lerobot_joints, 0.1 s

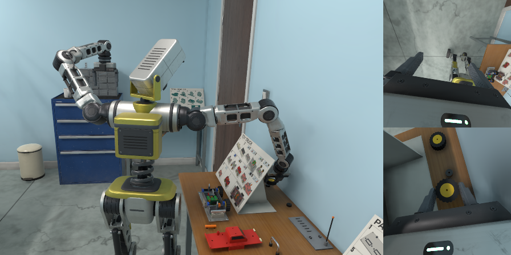R joints -1 103 -73 80 39 34 50, 254 -627 72, 58 9 -81, 17 -99 1, 55. L joints -23 140 40 79 134 -103 22, 420 313 518, 0 0 -100, 0 -100 0, 110. Torso joints 464. Base. Camera -1099 -268 721, 96 6 -27, 7 -100 4
{"right_j1.pos": -0.8, "right_j2.pos": 103.1, "right_j3.pos": -73.3, "right_j4.pos": 79.7, "right_j5.pos": 39.2, "right_j6.pos": 33.7, "right_j7.pos": 49.7, "right_grip.pos": 50, "left_j1.pos": -23.1, "left_j2.pos": 140.3, "left_j3.pos": 40.4, "left_j4.pos": 78.7, "left_j5.pos": 133.9, "left_j6.pos": -102.7, "left_j7.pos": 21.9, "left_grip.pos": 100, "t1.pos": 463.8, "forward.pos": 0.0, "left.pos": 0.0, "turn_left.pos": 0.0}

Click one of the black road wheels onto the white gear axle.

{"right_j1.pos": -6.5, "right_j2.pos": 108.0, "right_j3.pos": -62.2, "right_j4.pos": 86.0, "right_j5.pos": 30.0, "right_j6.pos": 26.7, "right_j7.pos": 61.7, "right_grip.pos": 41, "left_j1.pos": -23.1, "left_j2.pos": 140.2, "left_j3.pos": 40.4, "left_j4.pos": 78.6, "left_j5.pos": 134.0, "left_j6.pos": -102.7, "left_j7.pos": 21.8, "left_grip.pos": 100, "t1.pos": 463.9, "forward.pos": 0.0, "left.pos": 0.0, "turn_left.pos": 0.0}
